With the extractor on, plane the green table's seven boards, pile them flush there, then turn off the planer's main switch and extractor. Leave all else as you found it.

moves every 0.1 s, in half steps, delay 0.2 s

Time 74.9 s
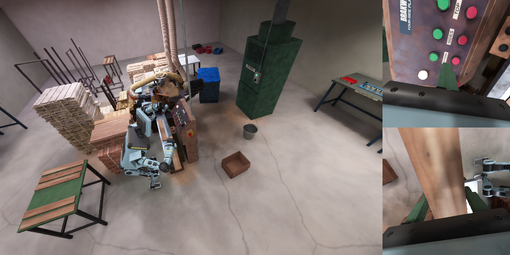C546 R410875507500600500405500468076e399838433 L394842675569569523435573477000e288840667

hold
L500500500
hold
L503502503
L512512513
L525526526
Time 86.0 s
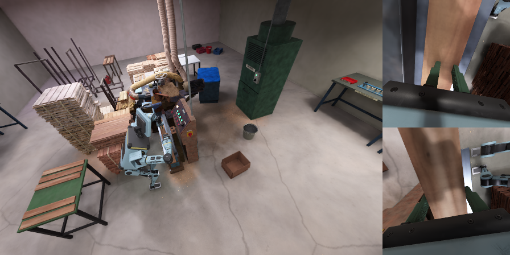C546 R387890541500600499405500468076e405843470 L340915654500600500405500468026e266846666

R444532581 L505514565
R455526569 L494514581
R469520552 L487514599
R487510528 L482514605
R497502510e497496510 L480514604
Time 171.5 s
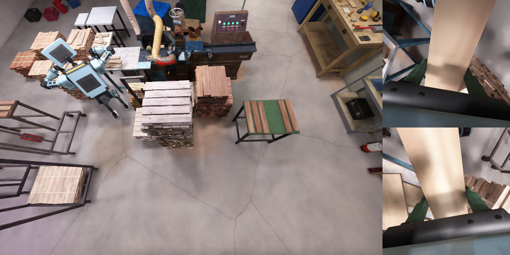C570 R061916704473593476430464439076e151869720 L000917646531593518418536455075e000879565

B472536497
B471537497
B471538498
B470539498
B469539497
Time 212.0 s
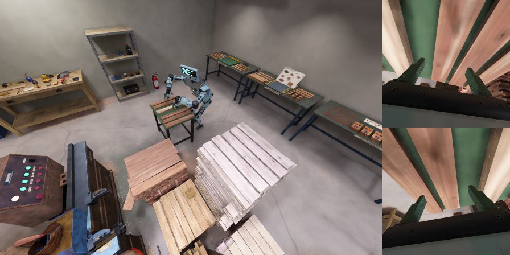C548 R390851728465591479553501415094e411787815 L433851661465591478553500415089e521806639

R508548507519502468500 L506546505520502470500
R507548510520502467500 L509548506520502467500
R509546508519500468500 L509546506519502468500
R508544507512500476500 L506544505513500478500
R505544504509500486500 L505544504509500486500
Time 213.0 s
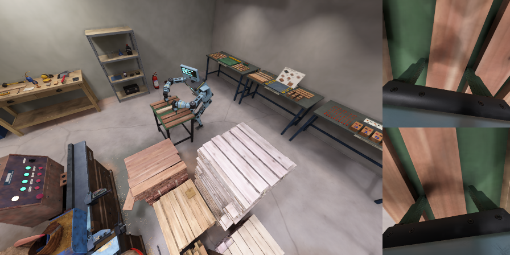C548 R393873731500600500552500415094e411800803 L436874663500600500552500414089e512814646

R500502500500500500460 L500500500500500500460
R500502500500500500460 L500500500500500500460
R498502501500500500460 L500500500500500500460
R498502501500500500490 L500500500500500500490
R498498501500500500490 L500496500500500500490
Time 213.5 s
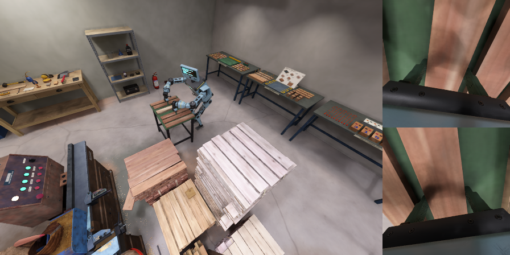C548 R393873731500600500552500415076e411800803 L436874663500600500552500414075e512814646

R498474501500500500490 L500472500500500500490
R498444501 L500442500
R502412499500498500500 L503412500501498502500
R505400504500494500500e502446509 L512400499500494500500
R510414510500484500500 L529414495500482500500
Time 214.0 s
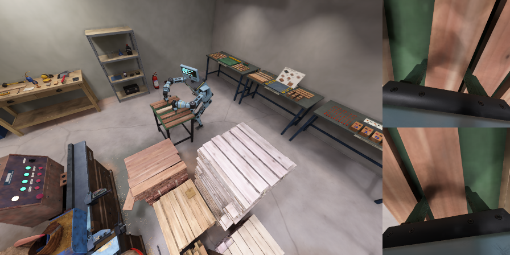C548 R392866731500600500552500415076e411795805 L436866663500600500552500414075e512809645

R516440518500472500500 L548442491500472500500
R519466521500466500500 L559466488500466500500
R520478520500464500500 L561478491500464500500
R520484520500464500500 L561484491500464500500
R520482520500464500500 L560482490502466499500
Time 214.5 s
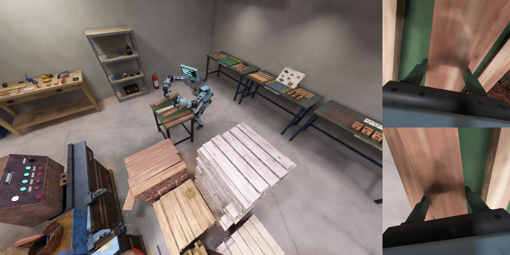C548 R396849735500600500570500428076e411788811 L447850661499600500570501429075e522804638

R521480521500466500500 L560482490502466499500
R520482523500466500500 L561482491502464499500
R520482523500464500500e501488522 L561482491499464498500
R520482520500464500500e501488522 L561482491499464498500e553488484
R520482520500466500500e501490522 L561482491500466500500e559486485
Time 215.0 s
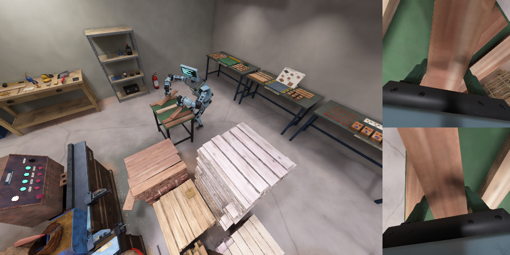C548 R402845740500600500590500456076e411786818 L463845659499600500590501457075e537803632

R520482520500466500500 L560482490500466500500
R521484521502464499500 L560482490502464499500
R521482521502464499500 L560482490502464499500
R520482523500466500500 L561482491500466500500
R521482521500466500500 L561482491500466500500
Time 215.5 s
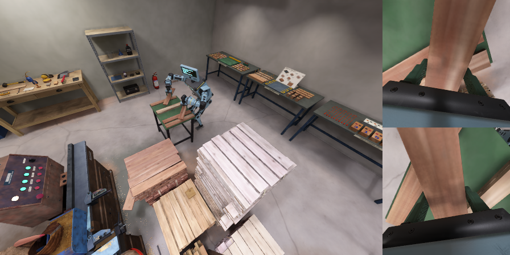C548 R407841746500600500599500490076e411785823 L480841656499600500599501490075e553800629

R521482521500464500500 L561482491500464500500
R520482520500464500500e505488519 L560482490502464499500
R519482521500466500500 L560482490502464499500
R520482520500466500500 L561482491500466500500
R521482521502464499500 L561482491499466498500
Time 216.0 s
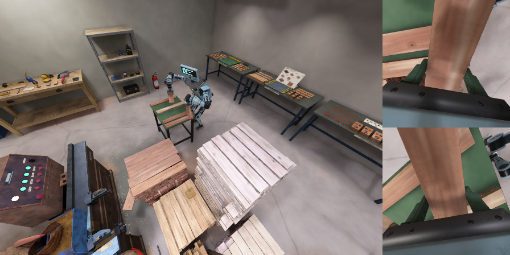C548 R413836751500600499597501523076e412783829 L496836653499600500597501524075e569799629

R520482520502466499500 L557482492500466500500
R515486516500474500500 L545486493500472500500
R511490512500482500500 L534490495502480499500
R505494506500490500500 L518494497
L506496498500498500500
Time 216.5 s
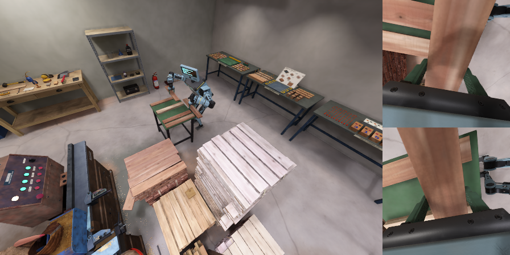C548 R418832756500600500586500551076e413783833 L511833651499600500586501551075e583798632

hold
hold
hold
hold
hold
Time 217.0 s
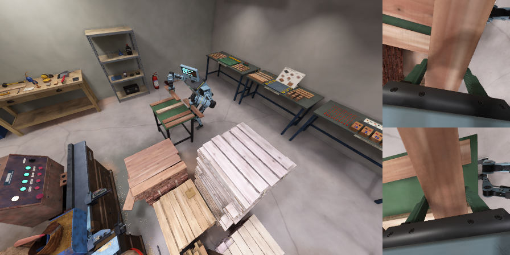C548 R418832757500600500585500553076e413783833 L512832651499600500585501553075e584798632

hold
hold
B498498500
B493493500
B486488500
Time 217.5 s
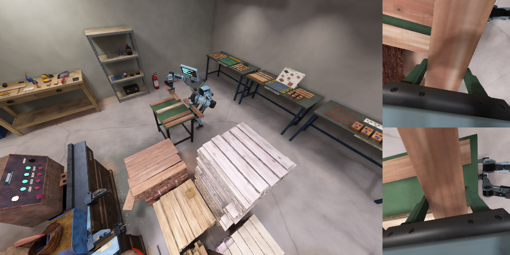C548 R418832757500600500585500553076e413783834 L512832651499600500585501553075e584798632

R502496506 B480483500
B475478500
B470474500
B466471500
B462468500
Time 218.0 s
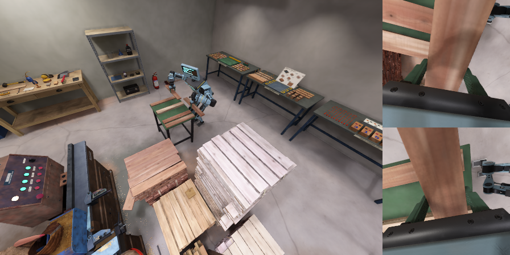C548 R422832769500600500585500553076e417783848 L516832663499600500585500553075e589798647

B460466500
B458464499
B457463499
B457463500
B457464500
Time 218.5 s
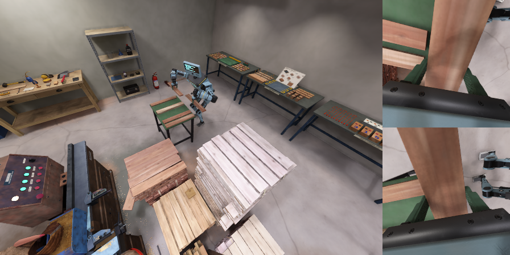C548 R430832796500600500585500553076e426783876 L524832690499600500585500553075e597798674

B459465500
B462467499
B465470499
B468473500
B473477500
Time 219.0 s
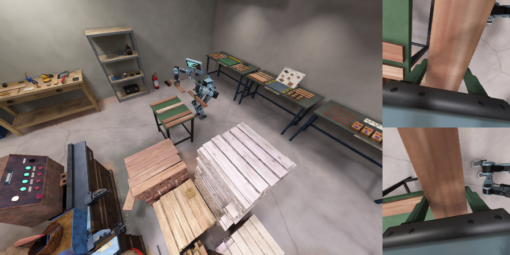C548 R438832824500600500585500553076e434783903 L532832718499600500585501553075e605798701

B478482500
L499500498 B484486500
B490491500
hold
hold
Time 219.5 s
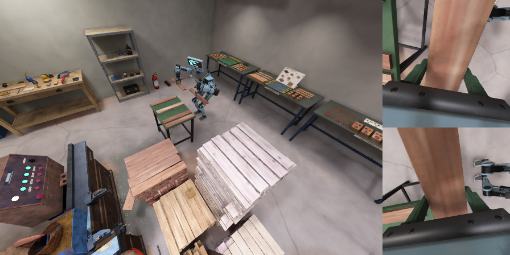C548 R443832840500600500585500553076e439783917 L537832733499600500585501553075e609798715

hold
hold
hold
hold
hold
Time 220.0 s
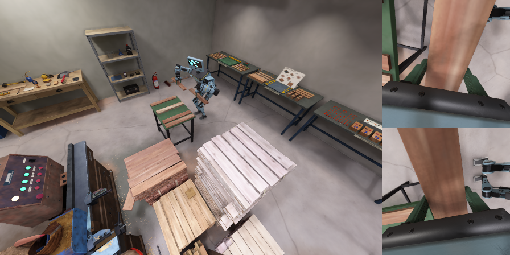C548 R443832840500600500585500553076e439783917 L537832734499600500585501553075e609798715

B500498499
B504496496
B509492492
B514487487
B519483482
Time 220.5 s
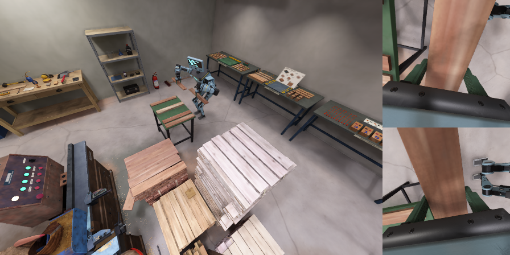C548 R442832842500600500585500552076e437783919 L535832734499600500585501552075e605798715

B524479478
B528476475
B531472471
B534469468
B537467465
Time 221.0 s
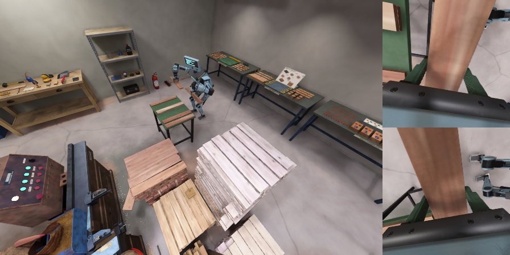C548 R425832854500600500589500546076e425783933 L509832740499600500589501546075e576798716

B540465463
B542462461
B543460460
B543460459
B544460459
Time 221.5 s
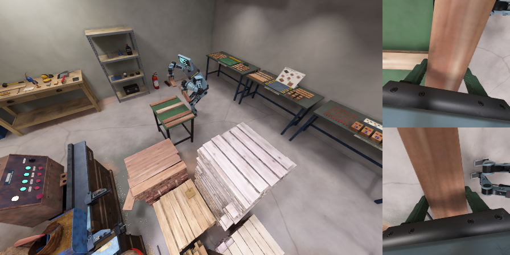C548 R398832880500600500594500533076e409783959 L466832755499600500594501533075e527798722

B544460458
B543461459
B542462461
B540464463
B538466465
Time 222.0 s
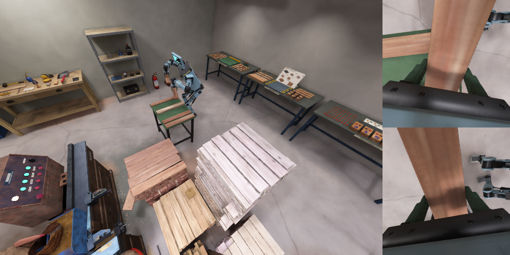C548 R372832913500600500598500518076e395783989 L420832780500600500598500518075e475798737

B535468467
B532471470
B528475473
B524479477
B520482481
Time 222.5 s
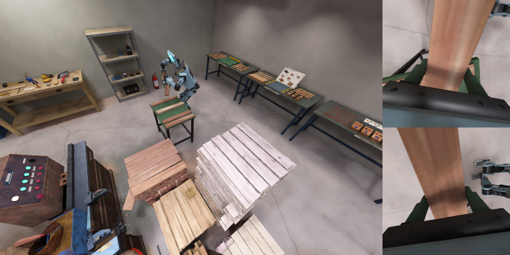C548 R355832943500600500600500506076e387783999 L386832804500600500600500505075e437798754

B516486486
B511491490
B506495494
hold
hold
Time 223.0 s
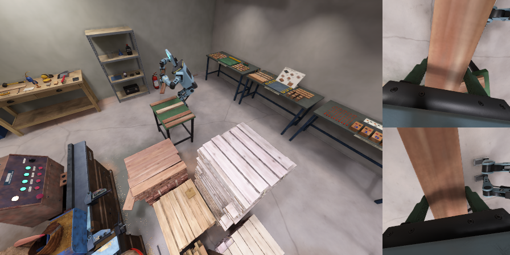C548 R348832957500600500600500500076e385783999 L371832817500600500600500500075e422798763

hold
hold
hold
hold
hold
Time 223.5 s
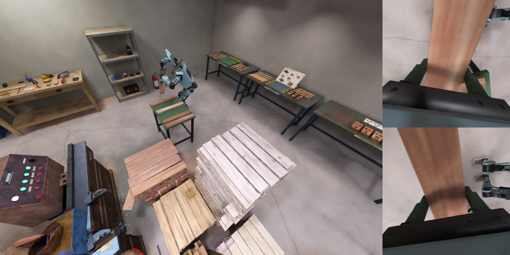C548 R349832957500600500600500500076e385783999 L371832817499600501600501500075e422798762

hold
hold
B501500501
B503500502
B507499504
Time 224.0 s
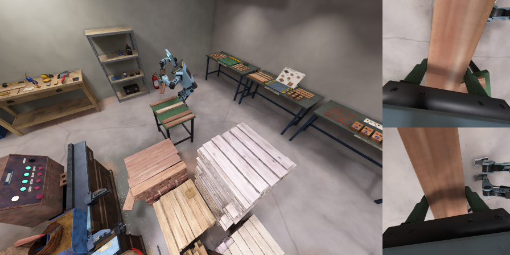C548 R349832957500600500600500500076e385783999 L371832817499600500600501500075e422798762

B511498507
B515498509
B518498511
B521498513
B524497515
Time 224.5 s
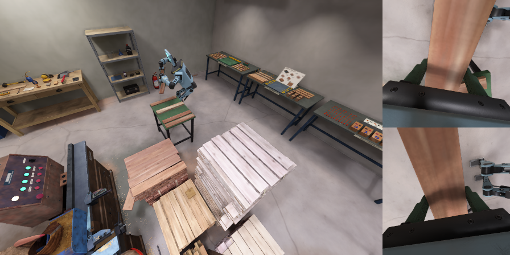C548 R342832955500600500600500502076e376783999 L368832816499600500600501502075e420798762

B528496516
B532496518
B535496521
B537496523
B540495524
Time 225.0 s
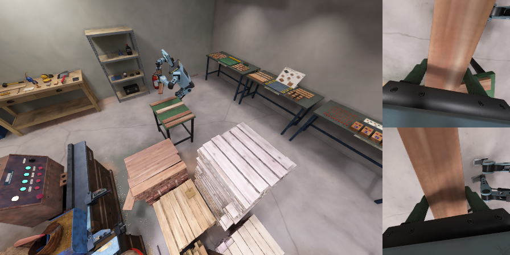C548 R324832949500600500600500508076e352783999 L359832812499600500600501508075e413798761

B543495526
B547495528
B550495530
B552494531
B554494533
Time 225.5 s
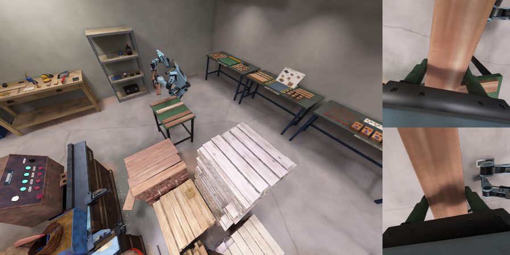C548 R298832937500600500598500518076e318783999 L345832804499600500598501518075e404798759

B557494534
B559494536
B561494537
B563494538
B565493539
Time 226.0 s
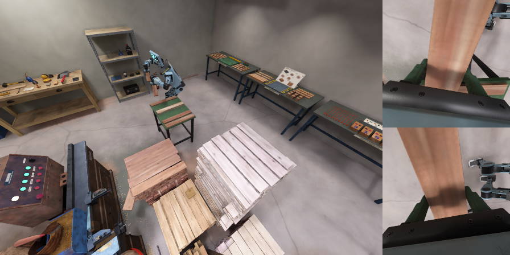C548 R264832918500600500595500530076e274783991 L329832791499600500595501530075e393798754

B567493540
B569493541
B571493542
B572493543
B573493544
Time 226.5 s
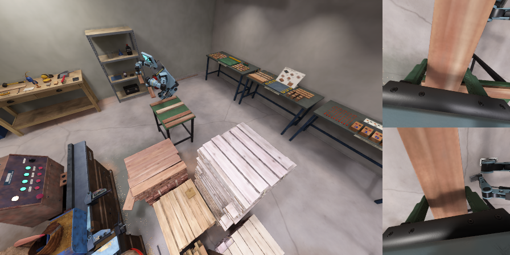C548 R229832890500600500590500544076e227783963 L311832775499600500590501544075e380798747

B573493545
B575493545
B575493545
B576493546
B576493546
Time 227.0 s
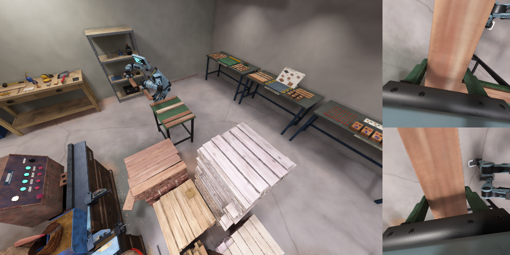C548 R195832853500600500581500559076e180783924 L295832753499600500581501558075e367798738

B577493546
B577492546
B577492546
B576493546
B575493545
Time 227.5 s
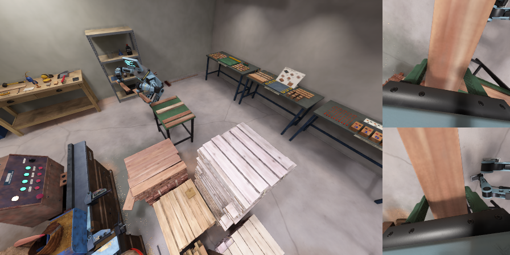C548 R166832809500600500570500572076e140783877 L283832728499600500570501572075e356798725

B575493545
B575493545
B574493545
B573493544
B571493543
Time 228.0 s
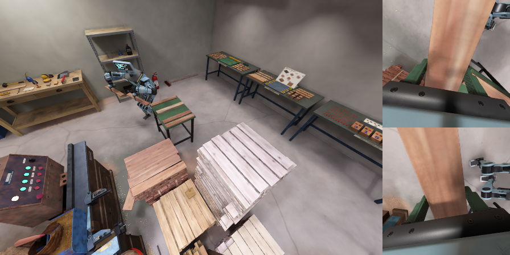C548 R146832761500600500556500583076e108783824 L275832701499600500556501583075e348798712

B571493542
B569493541
B567493540
B565493539
B564494539
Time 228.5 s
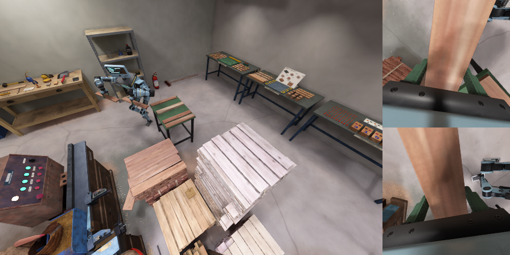C548 R135832714500600500542500591076e088783771 L271832676499600500543501590075e342798698

B562494538
B559494536
B557494534
B554494532
B552494531
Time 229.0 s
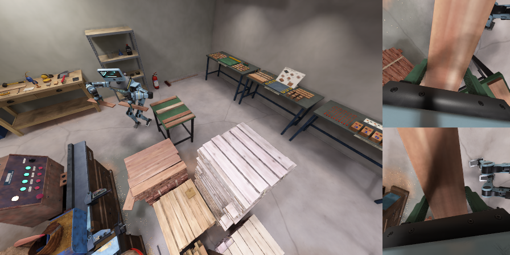C548 R132832672500600500529500596076e077783722 L272832653499600500529500596075e339798685

B549494530
B547495529
B544495526
B541495524
B537496523
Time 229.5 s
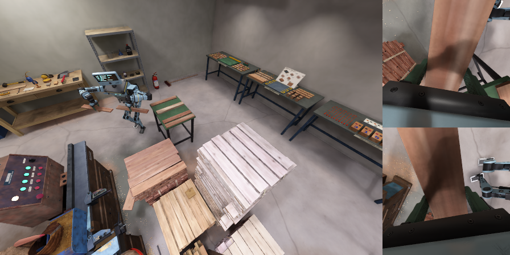C548 R133832638500600500518500598076e073783683 L275832635499600500518501598075e338798675

B534496521
B532496519
B529497517
B525497515
B521497513
